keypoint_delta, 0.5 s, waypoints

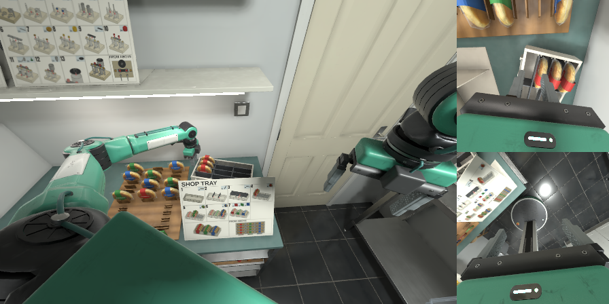R 272 284 170, 0 100 0, 90 0 -44, 110. L -195 642 606, 0 100 -2, 16 2 99, 32. Base. Head 26 43. Camera 809, 0 68 73, 100 0 0

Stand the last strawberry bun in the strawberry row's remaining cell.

R499500500 L336472403493499515508500494 B500500500 E500500
